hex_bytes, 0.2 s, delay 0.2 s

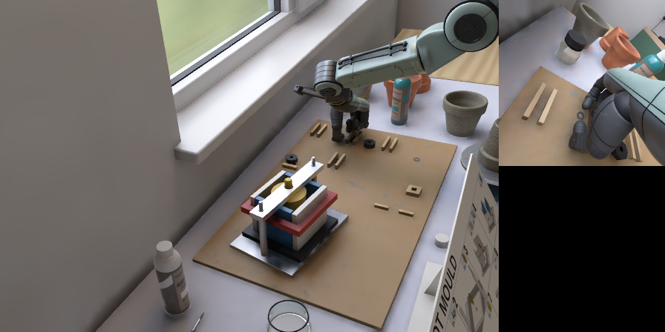R 218 721 1222, 0 100 1, 63 -1 78, 13, tips 22 34 129, 23 79 130, 8 53 90, -13 48 80. Camera 1478, -4 55 84, 100 7 0

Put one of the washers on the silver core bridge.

800800800800800800F0F80083C8058037CC806800800800800800800
